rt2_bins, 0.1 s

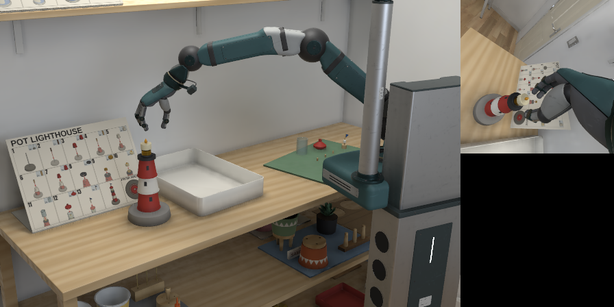R 386 645 315, 19 -4 -98, 22 97 0, 38, tips 15 20 125, 24 73 126, 7 73 125. Base. Camera -1275 1140 833, 86 -39 -33, -41 -91 0

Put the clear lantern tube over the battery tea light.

0 127 124 129 128 128 128 154 128 128 128 128 128 128 128 128 128 128 128 128
